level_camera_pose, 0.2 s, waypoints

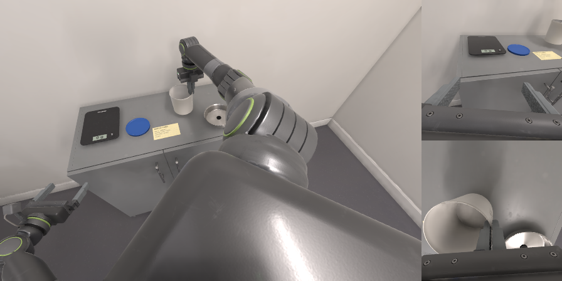R -94 555 699, -5 100 -3, 88 6 47, 2. L -489 586 226, -2 34 94, 100 0 2, 110. Camera 1474, 0 81 59, 100 0 0
R476639425495600497588506547002 L378646306498534594600500502110

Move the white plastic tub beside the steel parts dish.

R476646425495600497588506547030 L378646307499534594600500502110
